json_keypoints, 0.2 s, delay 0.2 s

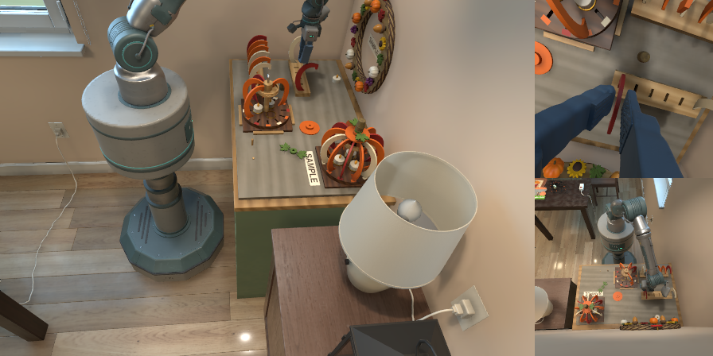R 606 224 1001, -4 -1 -100, 0 100 -1, 13. Base. Camera 321 -988 1755, 10 63 -77, 99 -8 6
{"arm": {"points": [611.3, 224.8, 1121.3, 606.0, 207.2, 1001.6, 605.9, 240.2, 1001.3]}, "base": [0.0, 0.0, 0.000]}

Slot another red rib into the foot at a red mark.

{"arm": {"points": [610.3, 224.6, 1097.7, 605.2, 207.9, 977.8, 604.8, 240.9, 977.8]}, "base": [0.1, 0.0, 0.000]}
